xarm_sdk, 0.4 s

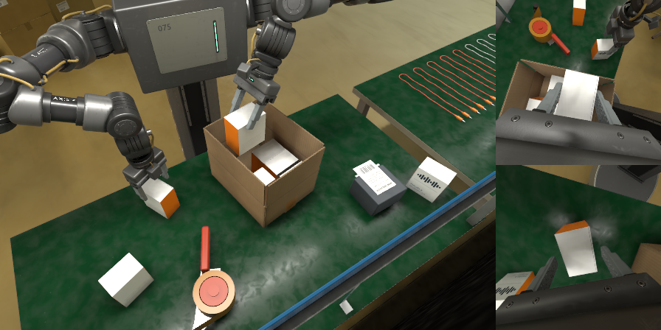R 400 -214 119, 0 0 -100, -62 79 0, 82. L 413 63 315, 18 -47 -86, -94 -35 0, 59. Base. Camera 974 -107 875, -58 19 -79, 33 94 -2
right.set_servo_cartesian([399.5, -213.7, 118.6, 179.8, 0.1, -142.0])
right.set_gripper_position(632)
left.set_servo_cartesian([413.3, 62.7, 315.1, -179.7, -30.3, -69.4])
left.set_gripper_position(454)
base.move(0.0, 0.0, 0.0)

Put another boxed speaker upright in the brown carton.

right.set_servo_cartesian([400.2, -214.0, 95.2, 179.8, 0.0, -142.0])
right.set_gripper_position(431)
left.set_servo_cartesian([418.7, 56.8, 216.7, -179.7, -30.3, -69.9])
left.set_gripper_position(431)
